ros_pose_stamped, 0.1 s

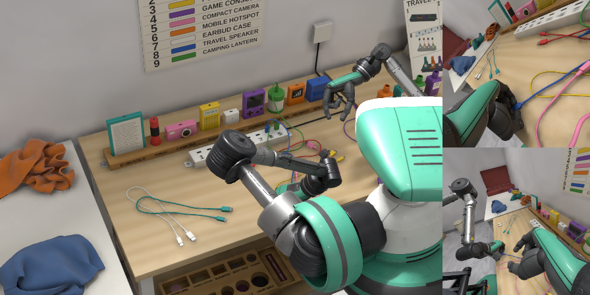R 491 -118 232, -61 42 -67, 57 82 0, 12, tips 16 28 124, 16 65 125, 6 44 74, -10 40 66, -21 39 59. L 408 68 -4, 0 0 -100, -58 -81 0, 2, tips 17 -33 107, 18 -58 108, 6 -43 74, -10 -40 66, -21 -39 59. Base. Camera -589 734 1324, 67 -31 -67, -41 -91 1
right_pose: {position: {x: 0.4912, y: -0.1176, z: 0.2322}, orientation: {x: -0.275, y: -0.871, z: -0.120, w: 0.388}}
right_gripper: {position: 0.0117}
right_thumb: {thumb_x: 0.0156, thumb_y: 0.0278, thumb_z: 0.1244}
right_index: {index_x: 0.0155, index_y: 0.0655, index_z: 0.1253}
right_middle: {middle_x: 0.0060, middle_y: 0.0437, middle_z: 0.0743}
right_ring: {ring_x: -0.0100, ring_y: 0.0404, ring_z: 0.0659}
right_little: {little_x: -0.0211, little_y: 0.0394, little_z: 0.0592}
left_pose: {position: {x: 0.4078, y: 0.0680, z: -0.0039}, orientation: {x: 0.952, y: -0.305, z: -0.002, w: 0.002}}
left_gripper: {position: 0.0025}
left_thumb: {thumb_x: 0.0174, thumb_y: -0.0332, thumb_z: 0.1066}
left_index: {index_x: 0.0183, index_y: -0.0580, index_z: 0.1078}
left_middle: {middle_x: 0.0062, middle_y: -0.0434, middle_z: 0.0744}
left_ring: {ring_x: -0.0100, ring_y: -0.0399, ring_z: 0.0658}
left_little: {little_x: -0.0210, little_y: -0.0391, little_z: 0.0592}
base: {forward: 0.0000, left: 0.0000, turn_left: 0.000}

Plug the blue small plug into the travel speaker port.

right_pose: {position: {x: 0.4913, y: -0.1176, z: 0.2321}, orientation: {x: -0.275, y: -0.871, z: -0.120, w: 0.388}}
right_gripper: {position: 0.0118}
right_thumb: {thumb_x: 0.0154, thumb_y: 0.0279, thumb_z: 0.1244}
right_index: {index_x: 0.0154, index_y: 0.0654, index_z: 0.1252}
right_middle: {middle_x: 0.0059, middle_y: 0.0437, middle_z: 0.0743}
right_ring: {ring_x: -0.0101, ring_y: 0.0405, ring_z: 0.0653}
right_little: {little_x: -0.0214, little_y: 0.0395, little_z: 0.0586}
left_pose: {position: {x: 0.4080, y: 0.0679, z: -0.0033}, orientation: {x: 0.952, y: -0.305, z: -0.002, w: 0.002}}
left_gripper: {position: 0.0000}
left_thumb: {thumb_x: 0.0184, thumb_y: -0.0393, thumb_z: 0.1036}
left_index: {index_x: 0.0193, index_y: -0.0520, index_z: 0.1048}
left_middle: {middle_x: 0.0062, middle_y: -0.0434, middle_z: 0.0714}
left_ring: {ring_x: -0.0100, ring_y: -0.0399, ring_z: 0.0628}
left_little: {little_x: -0.0210, little_y: -0.0391, little_z: 0.0562}
base: {forward: 0.0001, left: -0.0002, turn_left: 0.000}
